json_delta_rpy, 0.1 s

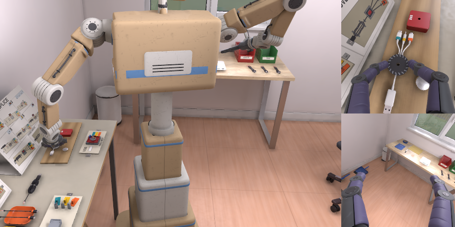R 269 -442 469, 88 23 -40, 34 -92 21, 126, tips 0 -74 146, 0 74 147. L 145 524 32, 66 7 -75, 11 -99 0, 38, tips 0 28 146, 0 -27 146. Base. Camera -1309 254 1001, 85 -19 -49, -21 -98 3

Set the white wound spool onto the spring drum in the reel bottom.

{"right": {"position": {"x": -0.1, "y": 0.3, "z": 0.1}}, "left": {"position": {"x": 1.5, "y": -9.9, "z": 11.1}, "rotation": {"roll": 0.0, "pitch": 0.0, "yaw": -0.2}, "grip": 0.19}}
